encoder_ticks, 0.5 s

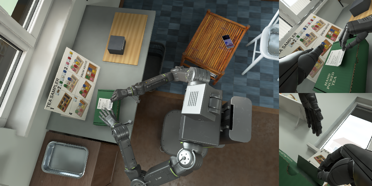R joints 16 26 -33 106 -20 -10 50, 579 -58 917, 76 43 -49, 43 25 87, 0, tips 15 37 104, 21 45 105, 7 44 104, -9 36 47, -18 35 43. L joints 54 37 -49 117 46 -74 26, 532 72 968, 18 -7 -98, -80 57 -19, 25, tips 46 -87 63, 22 -120 82, 4 -129 86, -15 -122 82, -34 -104 71. Torso joints 682. Base. Camera 222 199 2095, 15 -27 -95, -98 -19 -10
2227,2347,1674,3255,1815,1939,2618,0,15,37,104,21,45,105,7,44,104,-9,36,47,-18,35,43,2658,2473,1490,3379,2571,1206,2341,25,46,-87,63,22,-120,82,4,-129,86,-15,-122,82,-34,-104,71,682,0,0,2048

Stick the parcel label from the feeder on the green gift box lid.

2255,2397,1642,3247,1854,1985,2639,0,18,53,96,18,36,100,4,32,98,-9,36,47,-18,35,42,2658,2473,1490,3380,2571,1205,2341,25,46,-87,62,22,-121,82,4,-129,85,-15,-122,82,-34,-103,72,682,0,0,2048
